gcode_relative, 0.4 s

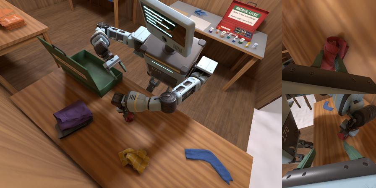R 346 -212 248, 0 77 -64, 100 -2 -3, 90. L 456 -25 43, -26 34 -90, 55 -72 -43, 35. Base. Camera 846 219 941, -53 -26 -81, -57 81 11

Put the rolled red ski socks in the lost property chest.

T2 G91 G1 X10.1 Y-13.9 Z2.8 A-5.6 B-3.9 C0.1 S37.8
